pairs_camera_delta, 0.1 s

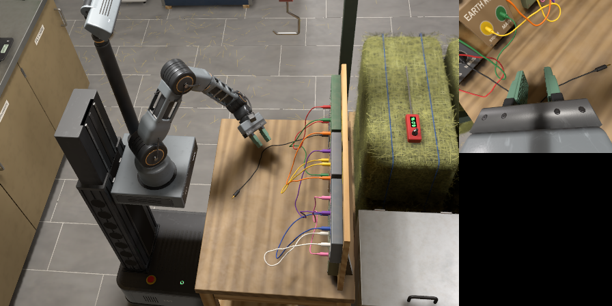R 132 -46 2133, 58 82 -4, -79 54 -29, 32. Base. Camera 1812, -10 -60 -79

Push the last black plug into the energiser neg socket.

position x=-12 y=+24 z=-1 rotation rx=+1.5 ry=+8.7 rz=+11.5 | base forward=+0 left=+0 turn_left=+0.0
